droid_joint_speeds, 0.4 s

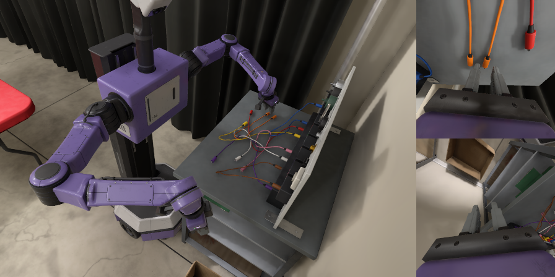R joints 105 67 82 101 -51 -94 16, 543 -296 932, 20 21 -96, -72 70 0, 27. L joints 149 88 25 118 -81 -109 140, 433 484 841, 12 41 -91, -96 28 0, 27. Torso joints 650. Base. Camera 700 -607 1674, -34 61 -72, 82 56 8

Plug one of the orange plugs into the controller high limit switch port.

[0.00, 0.00, 0.00, 0.00, 0.00, 0.00, 0.00, 0.71, -0.05, -0.03, -0.04, -0.02, -0.08, 0.12, -0.01, 0.71, 0.000, 0.000, 0.000, 0.000]
